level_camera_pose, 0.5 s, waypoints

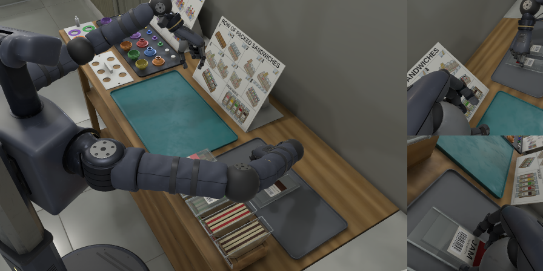R 199 1087 917, -1 100 2, -54 -2 84, 29, tips 15 17 124, 15 78 125, 6 43 70, -9 40 62, -21 40 55. L -35 815 1161, -1 97 -24, -100 0 6, 19, tips 15 -23 124, 15 -71 125, 7 -43 74, -10 -40 66, -21 -39 60. Base. Camera 1111, 0 71 71, 100 0 0
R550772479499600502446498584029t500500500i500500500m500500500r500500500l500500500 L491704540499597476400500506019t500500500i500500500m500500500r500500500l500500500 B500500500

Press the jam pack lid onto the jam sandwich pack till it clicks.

R550769479499600502446498584015t501513498i501487498m500500495r499500496l500501497
